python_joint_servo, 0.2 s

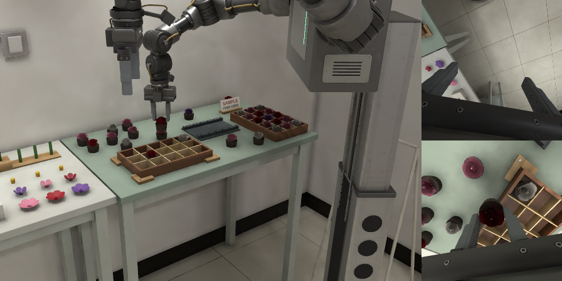R joints 80 37 -106 78 -66 -3 51, 555 -341 121, -1 0 -100, -99 17 0, 41. L joints 130 30 -129 93 -72 33 146, 555 304 453, 0 0 -100, 0 100 0, 110. Torso joints 934. Base. Camera 400 1273 738, -2 -91 -40, -100 2 1
right.servo_j([1.388, 0.646, -1.858, 1.356, -1.158, -0.059, 0.890])
right.gripper.move(0.041)
left.servo_j([2.261, 0.526, -2.245, 1.622, -1.258, 0.568, 2.555])
left.gripper.move(0.110)
torso.move(0.934)
base.move(0.000, 0.000, 0.000)

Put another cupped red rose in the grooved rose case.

right.servo_j([1.376, 0.543, -1.832, 1.336, -1.186, -0.077, 0.969])
right.gripper.move(0.038)
left.servo_j([2.261, 0.526, -2.244, 1.623, -1.258, 0.567, 2.556])
